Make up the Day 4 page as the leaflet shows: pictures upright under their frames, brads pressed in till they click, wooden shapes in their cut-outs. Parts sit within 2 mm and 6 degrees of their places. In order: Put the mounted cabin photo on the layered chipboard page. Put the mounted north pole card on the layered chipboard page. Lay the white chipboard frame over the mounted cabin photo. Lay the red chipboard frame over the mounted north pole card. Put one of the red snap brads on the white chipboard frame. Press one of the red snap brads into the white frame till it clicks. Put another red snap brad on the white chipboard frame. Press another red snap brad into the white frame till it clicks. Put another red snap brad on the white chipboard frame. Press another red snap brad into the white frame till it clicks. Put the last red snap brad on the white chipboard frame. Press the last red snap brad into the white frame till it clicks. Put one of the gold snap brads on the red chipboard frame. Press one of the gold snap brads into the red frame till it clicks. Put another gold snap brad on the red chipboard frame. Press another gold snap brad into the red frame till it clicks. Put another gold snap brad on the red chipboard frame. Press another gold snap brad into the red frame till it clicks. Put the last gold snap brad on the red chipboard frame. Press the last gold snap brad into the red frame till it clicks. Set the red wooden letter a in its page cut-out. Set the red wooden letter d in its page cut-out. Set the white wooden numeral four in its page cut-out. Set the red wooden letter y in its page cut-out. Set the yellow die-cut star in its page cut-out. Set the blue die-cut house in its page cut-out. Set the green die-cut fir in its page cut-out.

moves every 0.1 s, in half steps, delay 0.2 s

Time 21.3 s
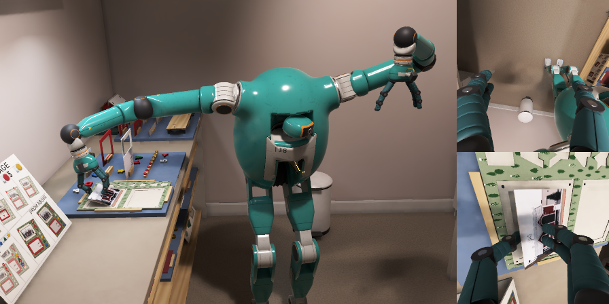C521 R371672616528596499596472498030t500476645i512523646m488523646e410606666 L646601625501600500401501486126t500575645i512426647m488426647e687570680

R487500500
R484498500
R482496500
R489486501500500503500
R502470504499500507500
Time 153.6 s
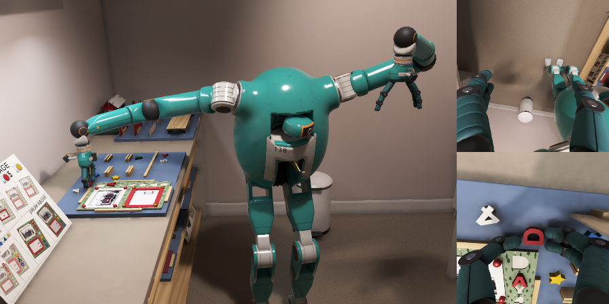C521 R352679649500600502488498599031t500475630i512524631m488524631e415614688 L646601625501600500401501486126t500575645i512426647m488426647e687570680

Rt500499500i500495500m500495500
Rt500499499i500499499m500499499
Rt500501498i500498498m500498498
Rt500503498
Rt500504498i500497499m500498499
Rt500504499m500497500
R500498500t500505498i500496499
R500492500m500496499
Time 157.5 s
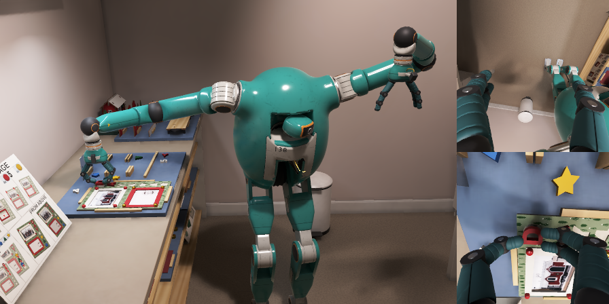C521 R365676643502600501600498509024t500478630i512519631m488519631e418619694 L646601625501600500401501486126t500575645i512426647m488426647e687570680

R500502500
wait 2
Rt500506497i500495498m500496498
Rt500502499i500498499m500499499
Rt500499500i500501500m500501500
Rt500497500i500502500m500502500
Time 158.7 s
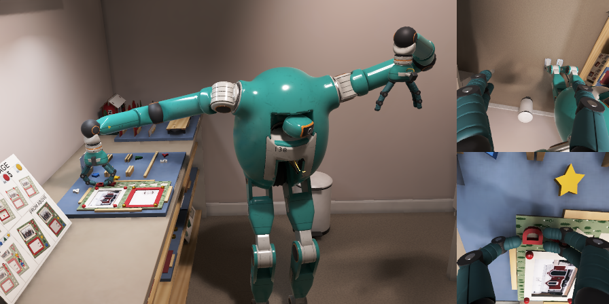C521 R365677643502600501600498510032t500474630i512523631m488523631e418620694 L646601625501600500401501486126t500575645i512426647m488426647e687570680

Rt500501500
hold
R500496500
R500492500
R500482500
R498476499500496500500
R487480494500482500500
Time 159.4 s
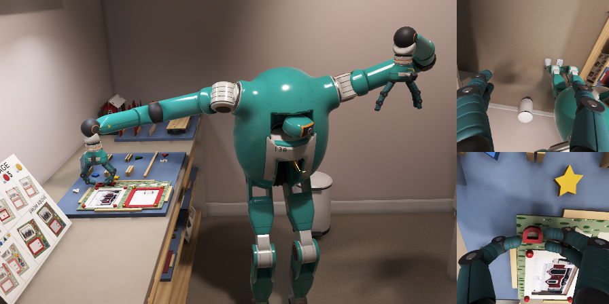C521 R365676643502600501600498510033t500475630i512525631m488525631e418619694 L646601625501600500401501486126t500575645i512426647m488426647e687570680

R473488488500464500500
R460496480500444500500
R449498474500428500500e480488442
R445500473499422502500
R445502473500422503500
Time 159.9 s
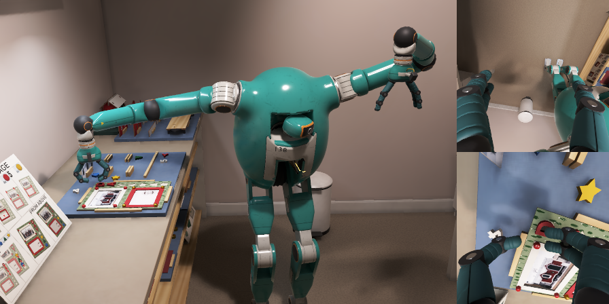C521 R358672640502600501591498541033t500475630i512525631m488525631e415615689 L646601625501600500401501486126t500575645i512426647m488426647e687570680

R451500475500428503500
R461498478502440501500
R473500486500460500500
R484500492499476502500
R493500496500488503500
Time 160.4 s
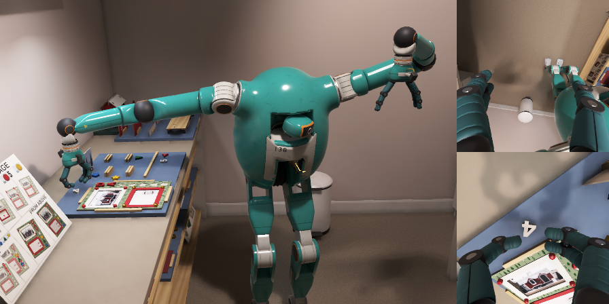C521 R345672633502600502548498588033t500475630i512525631m488525631e411610667 L646601625501600500401501486126t500575645i512426647m488426647e687570680

R497500500
hold
hold
R500518500i500499499
R500532500t500502499i500497499m500498499
R500536500500498500500m500497500
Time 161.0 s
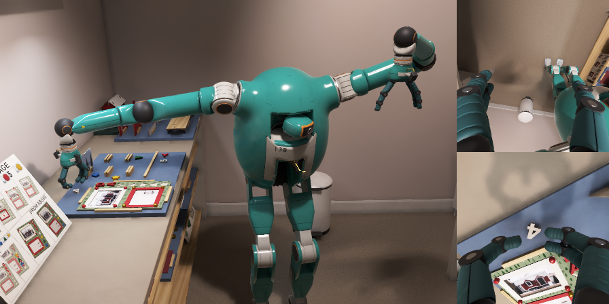C521 R344672633500600502543498590033t500475630i512525631m488525631e411610666 L646601625501600500401501486126t500575645i512426647m488426647e687570680

R498526499t500502499m500498499
R500514500t500504499i500497499m500496499
Rt500499500i500499500m500499500
Rt500502499i500498499m500497499
Rt500499501i500501501m500501501
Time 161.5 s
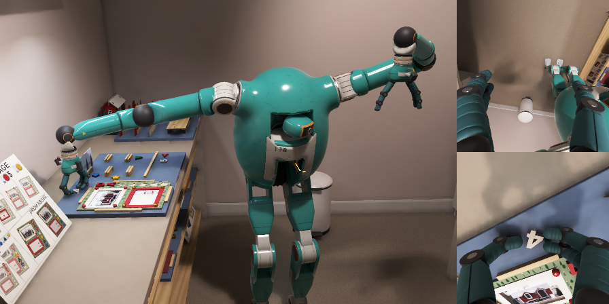C521 R344679633500600502542498591028t500477629i512522630m488522630e411614664 L646601625501600500401501486126t500575645i512426647m488426647e687570680

Rt500503501i500497501m500497501
Rt500504501i500496501m500496501
Rt500505500i500495500m500495500
Rt500504500i500495500m500495500
Rt500503500i500495500m500495500
Rt500503500i500495500m500495500
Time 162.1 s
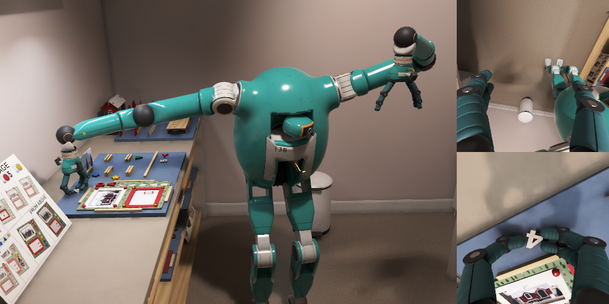C521 R344679633500600502542498591019t500481630i512518631m488518631e411614664 L646601625501600500401501486126t500575645i512426647m488426647e687570680

Rt500503500i500495500m500495500
Rt500503500i500495500m500495500
Rt500499500i500495500m500499500
Ri500494499m500500499
Ri500494499
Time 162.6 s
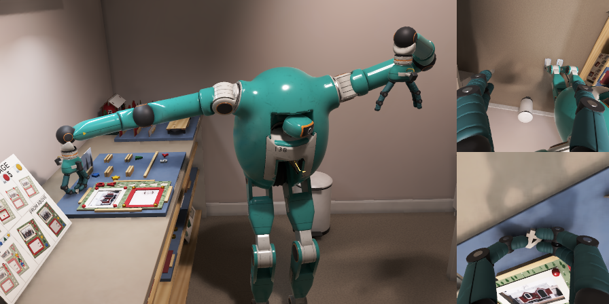C521 R344679633500600502542498591010t500485630i512511631m488512631e411614664 L646601625501600500401501486126t500575645i512426647m488426647e687570680

Rt500503499i500499499m500497499
R500502500t500507497i500498498m500495498
Rt500509495i500497497m500494497
Rt500507496m500495498
Rt500508496m500494497
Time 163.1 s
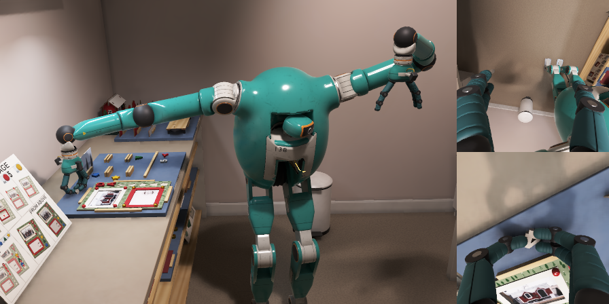C521 R344679633500600502542498591009t500484630i512509631m488511631e411614664 L646601625501600500401501486126t500575645i512426647m488426647e687570680

R500500500i500496498
R500494500
R499484502t500507496i500497498
R500466500t500505497i500498499m500495498
R500454500
R500468500m500495497
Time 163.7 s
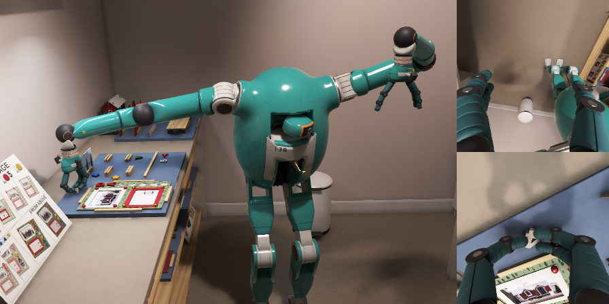C521 R344677633500600502542498591008t500484630i512509630m488511631e411613665 L646601625501600500401501486126t500575645i512426647m488426647e687570680

R500490500
hold
hold
R506498502500510500500e501508511
R515498504498520499500
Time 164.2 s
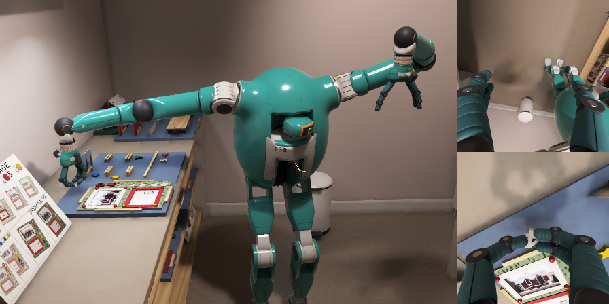C521 R344672633500600502542498591009t500484630i512509630m488511631e411609666 L646601625501600500401501486126t500575645i512426647m488426647e687570680

R526500506498534499500
R538500508500550500500
R552502512501568498500
R561500514500582497500e515524570
R567500513498590499500t500507496m500494496
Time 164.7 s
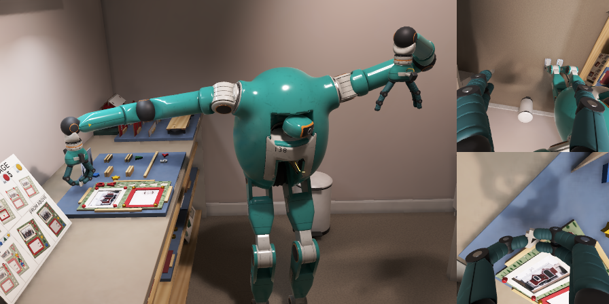C521 R351671635501600501568499573009t500484630i512509630m488511631e411611675 L646601625501600500401501486126t500575645i512426647m488426647e687570680

R568500515498590499500i500497499m500493496
R568500515500590497500
R568500515500590497500
R567500513500592497500
R565500515500592497500m500493495e524512546
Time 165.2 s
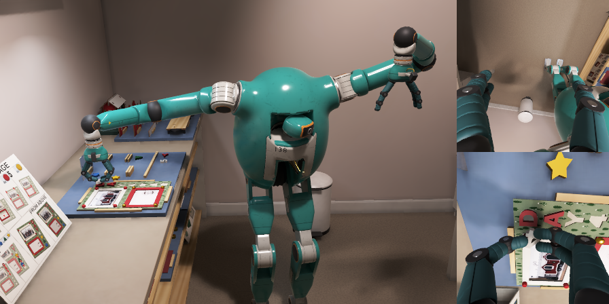C521 R369671638501600500600499501008t500484630i512509630m488511631e417617693 L646601625501600500401501486126t500575645i512426647m488426647e687570680

R568500515500590497500e523506542
R568500515500590497500e525510542
R568502515500590497500e524500540
R564502514500586497500e524500537
R551510511501568498500
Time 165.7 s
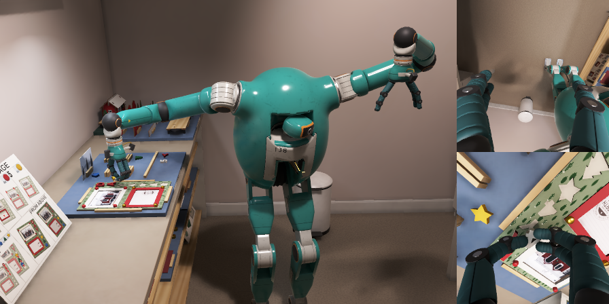C521 R387671642501600499567498426008t500484630i512509630m488511631e424621705 L646601625501600500401501486126t500575645i512426647m488426647e687570680

R532514505498544499500
R516514503498522499500
Rt500506497i500499501m500494496
hold
R498500499501500498500
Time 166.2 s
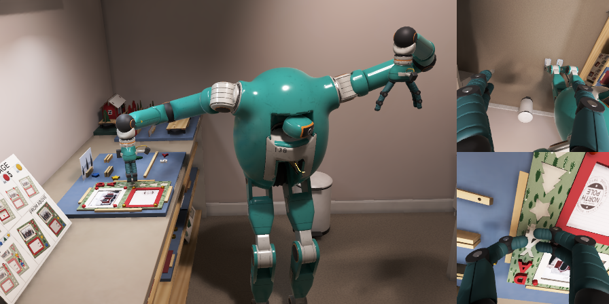C521 R397674644500600498529498404008t500484630i512509630m488511631e429624712 L646601625501600500401501486126t500575645i512426647m488426647e687571680

Ri500499500
hold
R500502500
R501510498
R500518497
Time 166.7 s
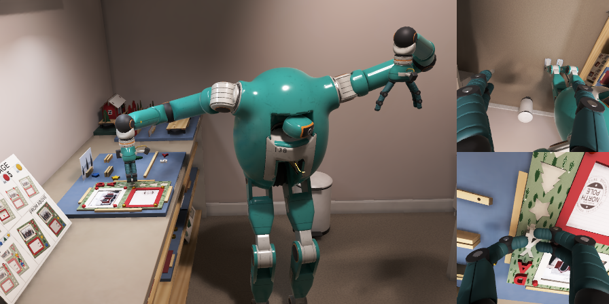C521 R397674644501600499529499404009t500485630i512509631m488511631e429624711 L646601625501600500401501486126t500575645i512426647m488426647e687571680

R500520497
R501516498
R500508500
hold
R500502500
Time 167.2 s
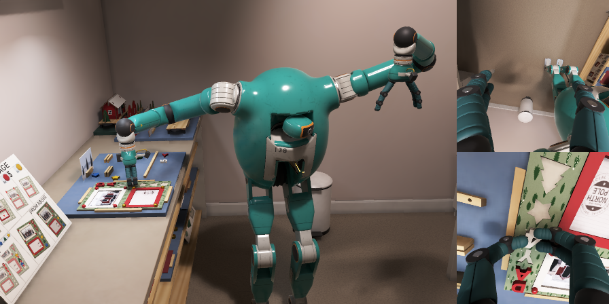C521 R397678643501600499529499404009t500485630i512509631m488511631e429625711 L646601625501600500401501486126t500575645i512426647m488426647e687571680

hold
Rt500504497m500495496
Rt500501499i500499500m500498499
Rt500499500i500501500m500501500
Rt500498500i500502500m500503500
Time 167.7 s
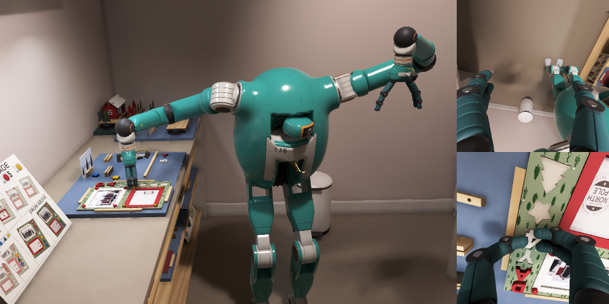C521 R397678643501600499529499404009t500484630i512509631m488511631e429625711 L646601625501600500401501486126t500575645i512426647m488426647e687571680

Rt500496500i500504500m500504500
Rt500495500i500505500m500505500
Rt500493500i500511500m500508500
Rt500496500
hold
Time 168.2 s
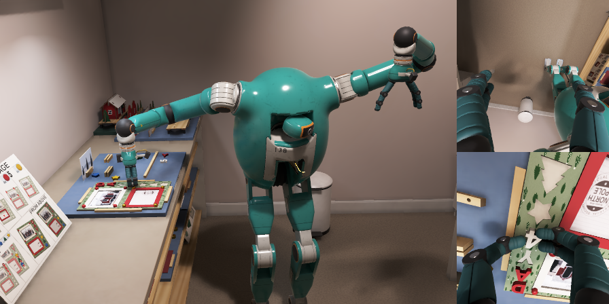C521 R397678643501600499529499404017t500480630i512513630m488516631e430625711 L646601625501600500401501486126t500575645i512426647m488426647e687571680

hold
hold
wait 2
R499496502
R497490503t500501499
R499482502
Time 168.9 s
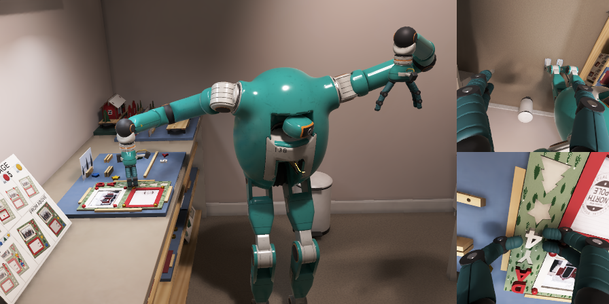C521 R397678643501600499529499404028t500477630i512522631m488521631e430625711 L646601625501600500401501486126t500575645i512426647m488426647e687571680

R501476506
R507478529500504500500
R516486560500506500500
R523494591500508500500
R527498615500512500500
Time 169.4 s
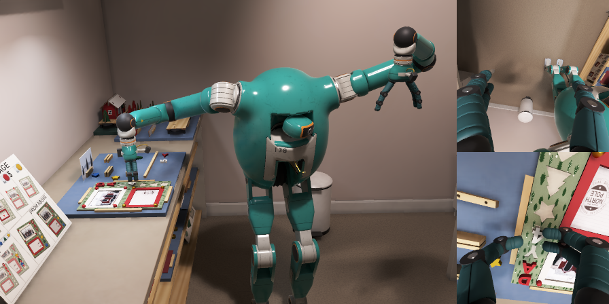C521 R398673648501600499527499404027t500477629i512522631m488521631e430623713 L646601625501600500401501486126t500575645i512426647m488426647e687571680

R529500625500512500500
R529500625500512500500
R531500626500512500500
R531500626500512500500e607494552
R531500626500512500500e606514535
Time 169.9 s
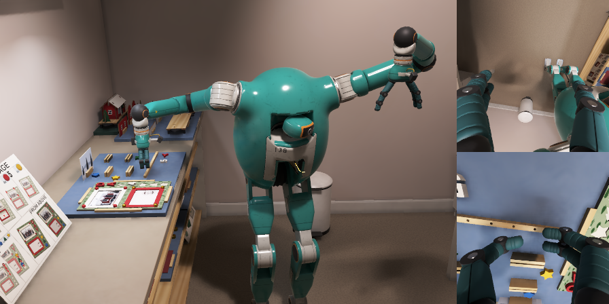C521 R406672679500600498517498401027t500477629i512522631m488521631e452620734 L646601625501600500401501486126t500575645i512426647m488426647e687571680

R532502625501512498500e601512526
R531502623501512498500e591506518
R527500615503512500500e579514508
R523500589502510501500e560512503
R516502560
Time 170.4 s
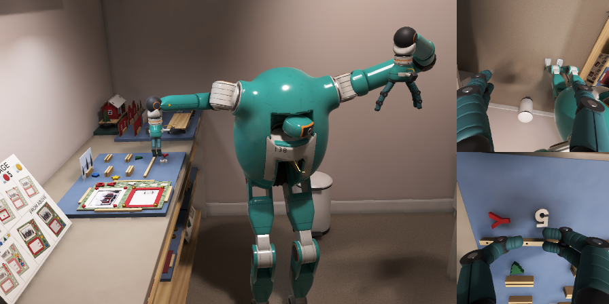C521 R414672712500600498506498400027t500477629i512522631m488521631e480620743 L646601625501600500401501486126t500575645i512426647m488426647e687570680

R508500540501504498500
R505500525
R503500513
hold
hold
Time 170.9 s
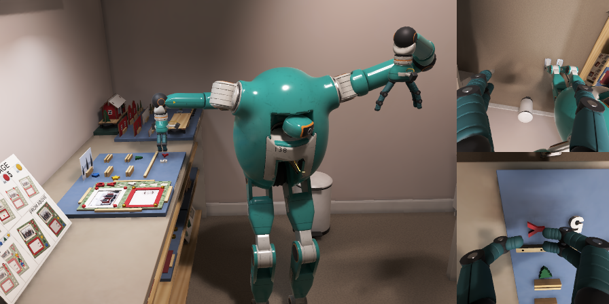C521 R418672725500600498501498400027t500477629i512522631m488521631e490621743 L646601625501600500401501486126t500575645i512426647m488426647e687570680

hold
R501514498t500494500i500506500m500506500
R503526497
R503530497
R503526497
R501516498
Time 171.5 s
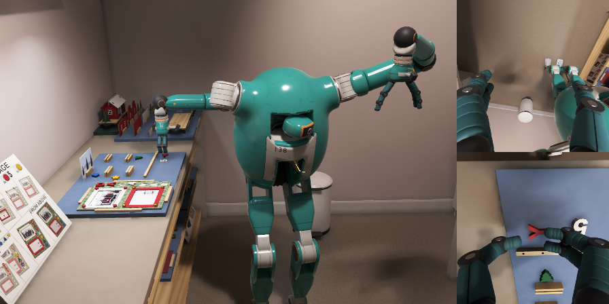C521 R418675725500600498501498400034t500474629i512525631m488525631e490622743 L646601625501600500401501486126t500575645i512426647m488426647e687570680

R500506500
hold
hold
Rt500506500i500496500m500495500
Ri500495500
Ri500495500m500495500
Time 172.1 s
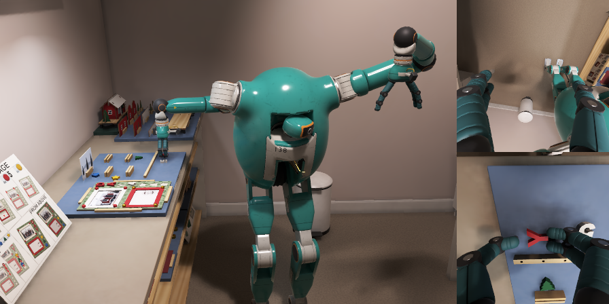C521 R418679724500600498501498400039t500471629i512527631m488527631e491624742 L646601625501600500401501486126t500575645i512426647m488426647e687570680

Rt500503500i500495500m500495500
Ri500495500m500495500
Ri500495500m500495500
Rt500502500i500495500m500495500
Rt500503500i500495500m500495500
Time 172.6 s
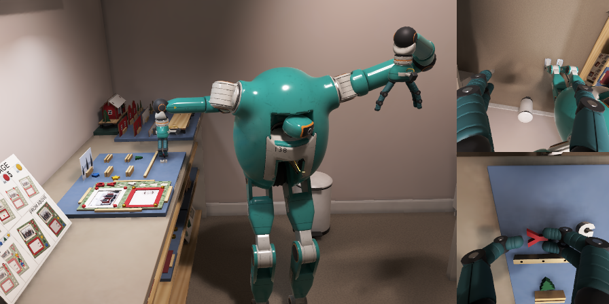C521 R418679724500600498501498400024t500478629i512520631m488519631e491624742 L646601625501600500401501486126t500575645i512426647m488426647e687570680

Rt500504500i500495500m500495500
Rt500504500i500495500m500495500
Rt500504500i500495500m500495500
Rt500504500i500495500m500495500
Rt500504500i500495500m500495500
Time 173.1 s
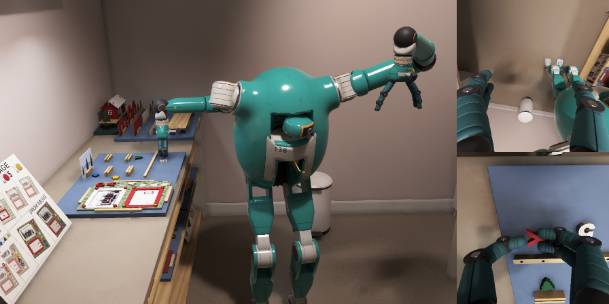C521 R418679724500600498501498400014t500482630i512514631m488513631e491624742 L646601625501600500401501486126t500575645i512426647m488426647e687570680

Rt500504500i500495500m500494500
Rt500504500i500495500
Rt500505500i500499500m500499500
Rt500506499i500500499m500500499
Rt500506499
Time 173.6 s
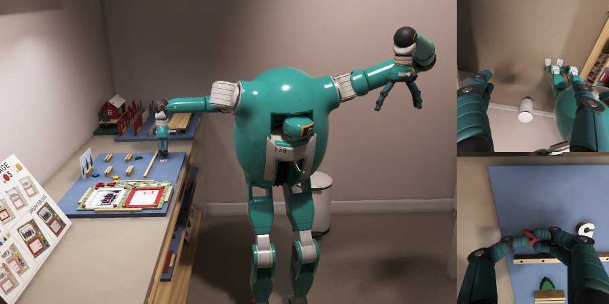C521 R418679724500600498501498400004t500486630i512508631m488507632e491624743 L646601625501600500401501486126t500575645i512426647m488426647e687570680

Rt500507499
hold
Rt500503497i500496498m500496497
Rt500505495i500494496m500493496
Rt500507494i500492495m500491495
hold
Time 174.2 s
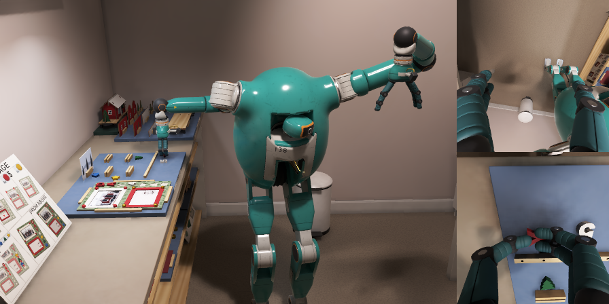C521 R418679725500600498501498400004t500489631i512510632m488510632e491624743 L646601625501600500401501486126t500575645i512426647m488426647e687570680

R500500500i500493496
R500492500
R500484500
R496468492502494501500
R491460480500488500500
R483472458500478500500
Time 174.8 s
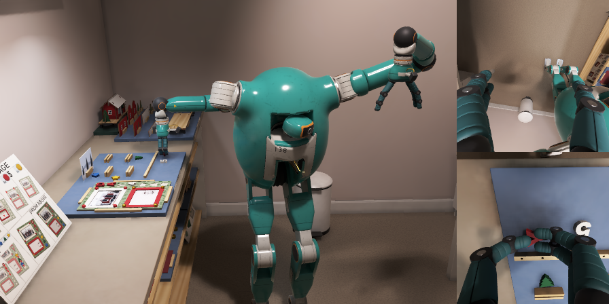C521 R418676724500600498502498400004t500489631i512510631m488509632e491623743 L646601625501600500401501486126t500575645i512426647m488426647e687570680

R474490440500468500500
R470500429500462500500e445510491
R470502429500462500500
R472500430500462500500
R473500432500462500500
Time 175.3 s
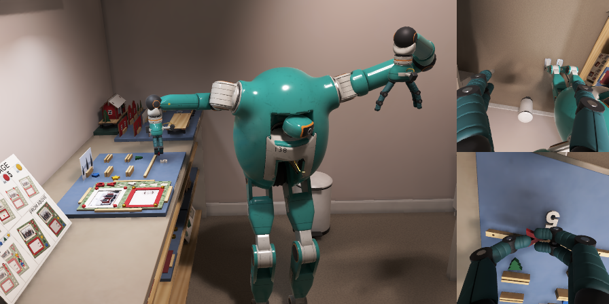C521 R412672710500600499528498404004t500489631i512510631m488509632e481621743 L646601625501600500401501486126t500575645i512426647m488426647e687570680

R473500429499462502500
R472500430499464502500
R469500431500464500500
R472500430500462500500
R472498430500462500500
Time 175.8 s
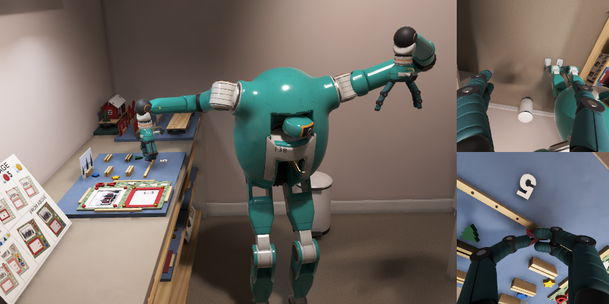C521 R405672692501600499559499419004t500489631i512510631m488509632e465621739 L646601625501600500401501486126t500575645i512426647m488426647e687570680

R472500430500462500500e440508463
R472500430500462500500e439508458
R472500430499464502500e442500457
R472500430499464502500e441494455
R472500430500462500500e442496450
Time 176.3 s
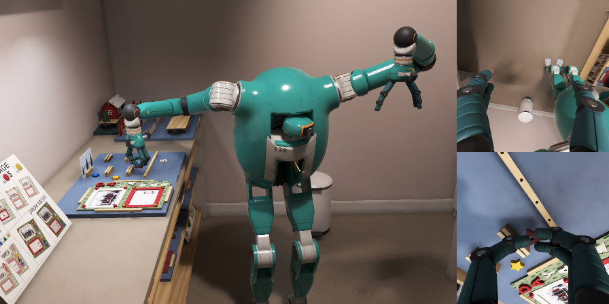C521 R397672673502600500584499445004t500489631i512510631m488509632e447622729 L646601625501600500401501486126t500575645i512426647m488426647e687570680

R472498430500462500500
R472500430499462502500
R472500430499464502500
R474500434500464500500
R478506445500470500500
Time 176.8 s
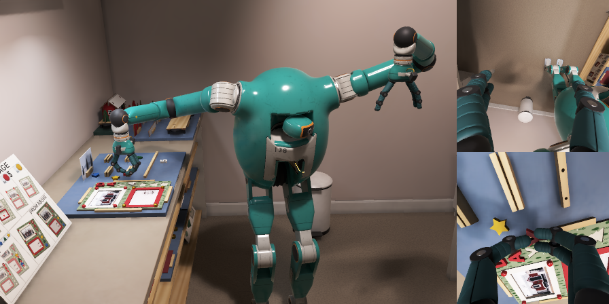C521 R388672652502600500598498481004t500489631i512510631m488509632e430620714 L646601625501600500401501486126t500575645i512426647m488426647e687571680

R483514460500478500500
R491510480499488502500
R498504493
hold
hold
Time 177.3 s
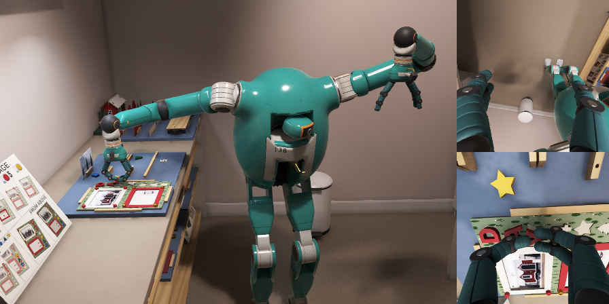C521 R384674643502600500600498498004t500489631i512510631m488509632e424620706 L646601625501600500401501486126t500575645i512426647m488426647e687571680

R502510501
R503518500501502498500
R503520500
R500516500
hold
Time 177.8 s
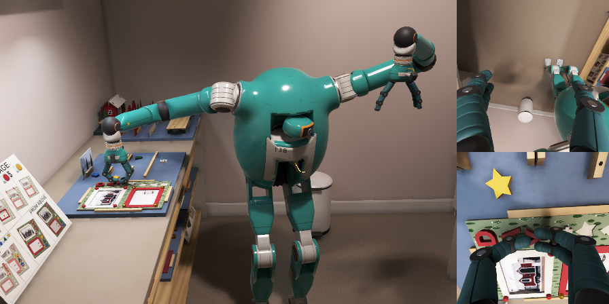C521 R385676643502600500600498497004t500489631i512510631m488509632e424621706 L646601625501600500401501486126t500575645i512426647m488426647e687571680

R500502500
hold
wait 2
R498500499
hold
hold
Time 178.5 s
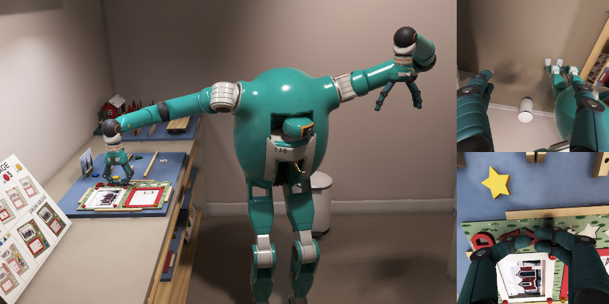C521 R385678643502600500600498497004t500489631i512510631m488509632e424621706 L646601625501600500401501486126t500575645i512426647m488426647e687571680

hold
Rt500507495i500494497m500493496
Rt500504497i500497498m500497498
Rt500501498i500500499m500501498
Rt500499499i500501499m500502499
hold
Ri500501500
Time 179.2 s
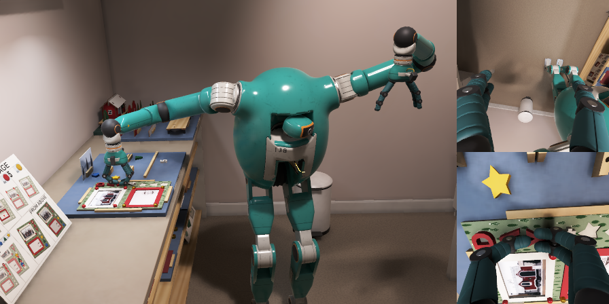C521 R384678643502600500600498497004t500488630i512510631m488510631e424621705 L646601625501600500401501486126t500575645i512426647m488426647e687571680

R500498500
R500494500
R498488499
R498478499
R493476512500490500500
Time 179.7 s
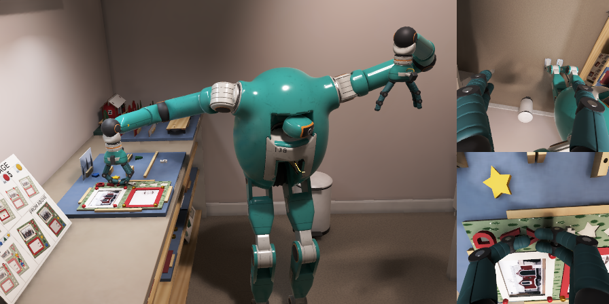C521 R384676643502600500600498497006t500488630i512511630m488511631e424621705 L646601625501600500401501486126t500575645i512426647m488426647e687571680

R485482534500474500500
R473492558500458500500
R462498575500442500500e516486531
R463500573499444502500
R473500555499456502500
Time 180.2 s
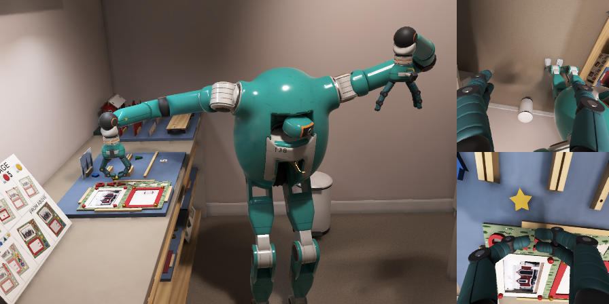C521 R379672654502600501596498526006t500488630i512511630m488511631e426616710 L646601625500600500401501486126t500575645i512426647m488426647e687570680

R485500531502474501500
R493500512502490501500
hold
hold
R500508500t500496500i500504500m500504500
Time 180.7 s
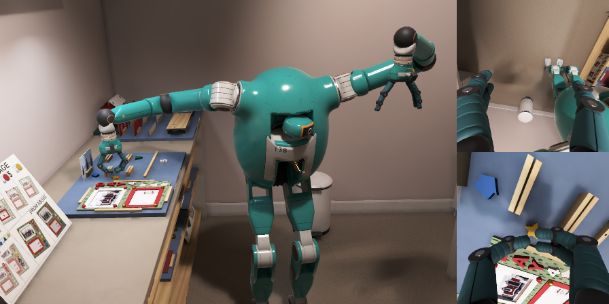C521 R375672662502600501589498546006t500488630i512511630m488511631e428614714 L646601625501600500401501486126t500575645i512426647m488426647e687570680

R500518500500502500500t500493500i500508500m500508500
R502522501
R502522501500502500500
R500520500500502500500t500498500
R500520500
R500512500
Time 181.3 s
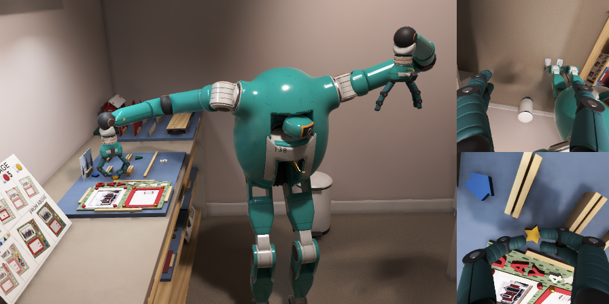C521 R375677662502600501589498545020t500481630i512518631m488518631e428616713 L646601625501600500401501486126t500575645i512426647m488426647e687570680

hold
hold
Rt500506500i500496501m500495500
R500500500
Ri500495500m500495500
R500498500t500499500i500499500
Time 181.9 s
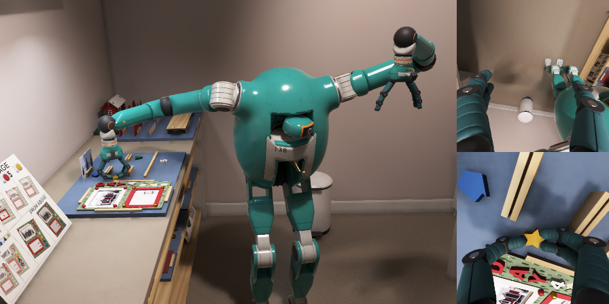C521 R375679662502600501589498545017t500483630i512517631m488517631e428618713 L646601625501600500401501486126t500575645i512426647m488426647e687570680

R500492500t500501498i500498498m500498498
R500482500t500504497i500496498m500497498
R500468500t500507496i500495497m500496497
R500460500t500506496m500496498
R500470500t500507496i500495498m500495498
